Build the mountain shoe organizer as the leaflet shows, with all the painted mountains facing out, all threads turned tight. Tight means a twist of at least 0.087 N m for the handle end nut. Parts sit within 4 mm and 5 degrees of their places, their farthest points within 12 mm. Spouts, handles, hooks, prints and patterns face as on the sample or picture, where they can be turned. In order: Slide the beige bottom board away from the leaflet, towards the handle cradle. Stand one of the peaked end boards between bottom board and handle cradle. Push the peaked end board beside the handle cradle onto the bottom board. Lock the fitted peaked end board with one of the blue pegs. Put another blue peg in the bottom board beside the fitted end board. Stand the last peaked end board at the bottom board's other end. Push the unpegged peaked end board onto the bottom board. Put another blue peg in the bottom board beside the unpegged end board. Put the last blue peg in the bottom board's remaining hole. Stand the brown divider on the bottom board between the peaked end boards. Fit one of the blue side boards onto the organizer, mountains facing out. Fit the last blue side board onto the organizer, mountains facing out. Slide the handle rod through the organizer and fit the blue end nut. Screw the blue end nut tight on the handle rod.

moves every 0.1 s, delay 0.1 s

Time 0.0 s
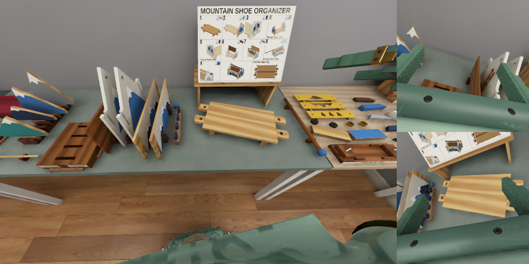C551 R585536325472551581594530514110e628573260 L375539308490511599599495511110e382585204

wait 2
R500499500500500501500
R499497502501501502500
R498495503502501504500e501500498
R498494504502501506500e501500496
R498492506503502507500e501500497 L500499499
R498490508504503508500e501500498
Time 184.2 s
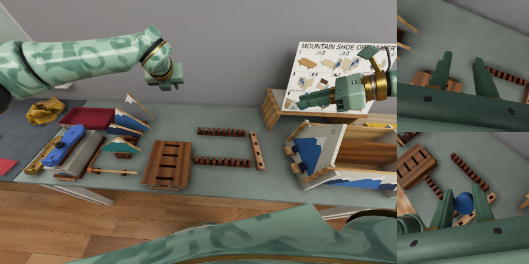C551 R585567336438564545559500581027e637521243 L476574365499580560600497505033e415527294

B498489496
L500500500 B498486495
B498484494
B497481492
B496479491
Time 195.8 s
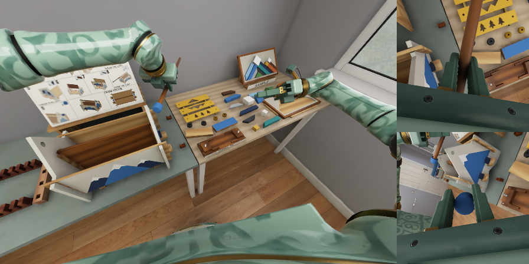C551 R559579357402518500514576564027e622559285 L471576368506587549599501486015e415523293

R485525497489497511500 L463491486500514500500
R486523497490497511500 L456499483500514500500
R490518497493498508500 L453502482500514500500e459505472
R493511498496499505500 L453502481499514500500e464504471
R497505498498499502500 L454502480499514500500e467506470
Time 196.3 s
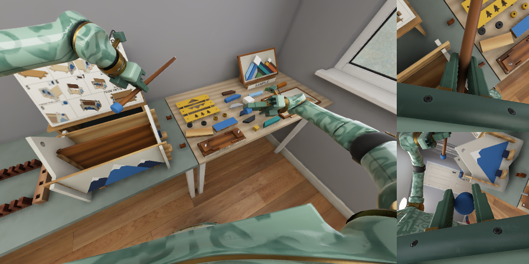C551 R552590356400498493495586550027e613570290 L448573360519587546592501460015e393523281

L454502481500514500500
L453502481500515500500
R500499500500500500500 L453502481500515500500
L453502481500514500500
L454502481500514500500
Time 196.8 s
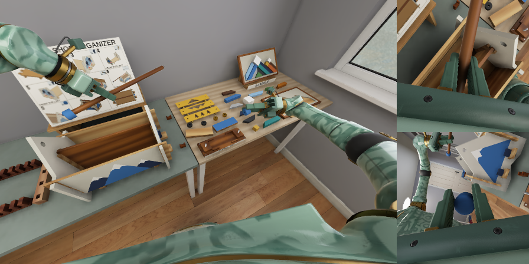C551 R552591356400497492493587549027e611572291 L422575349531587538577500436015e376527264

L454502481500515501500
L454502481500515501500
L454502481500514500500
L454502481500514500500
L455502482500514501500
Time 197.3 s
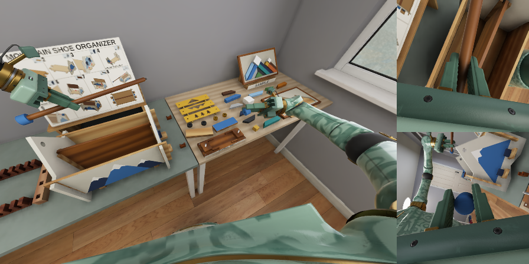C551 R552591356400497492493587549027e611572291 L396576339541587528557500418015e370530252

L459502483500513501500
L470501488500510501500
L481501493500506501500
L492500497
L498499499500501500500
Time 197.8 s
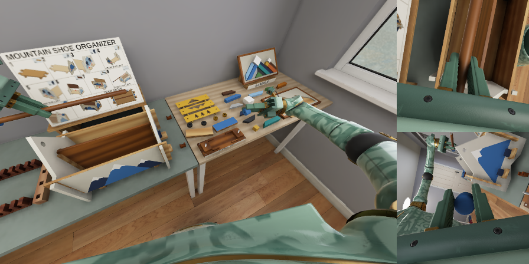C551 R552591356400497492494587549027e611572291 L379577332545587520541500409015e369531250

hold
hold
B500501501
B501507506
B503519516
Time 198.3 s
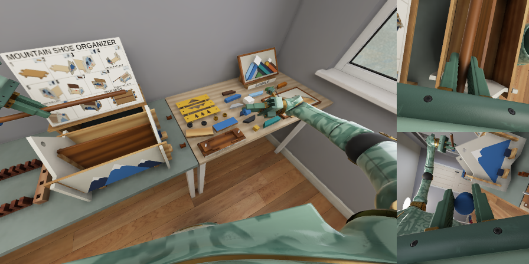C551 R552591356400497492493587549027e611572291 L379577332545587520540500408015e369530251

B506533527
B507544535
B507550541
B508553543
B508553543
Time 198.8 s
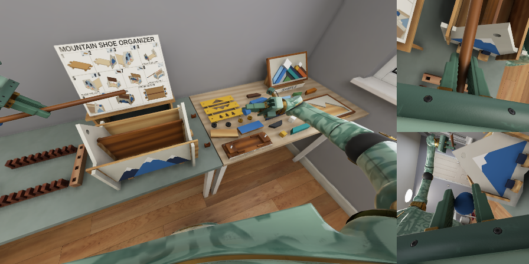C551 R552591356400497492493587549027e616572289 L379577332545587520540500409015e373530253

B507548539
B506539532
B504527522
B502514512
hold
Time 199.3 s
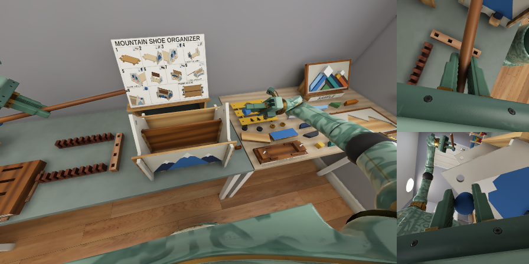C551 R552591356400497492494587549027e613572291 L379577332546587520540500409015e371531251

hold
hold
L499500499
hold
hold
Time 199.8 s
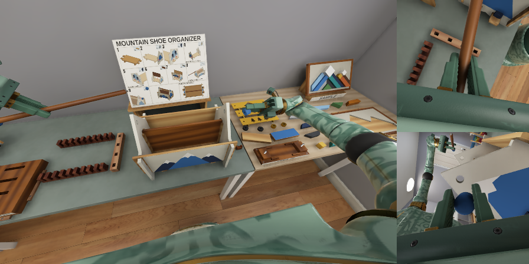C551 R552591356400497492494587549027e611572291 L379577332545587520540500408015e369530251

hold
L493518492500507500500
R501499499500499500500 L484537484500513500500
L480544482500515500500
L482540483500514500500
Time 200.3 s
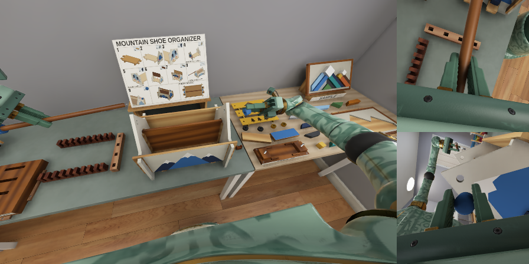C551 R552591356400497492493587549027e611572291 L374587328547587514528500404015e369533251

L490523489500508500500
L497507497
L500500499
hold
hold
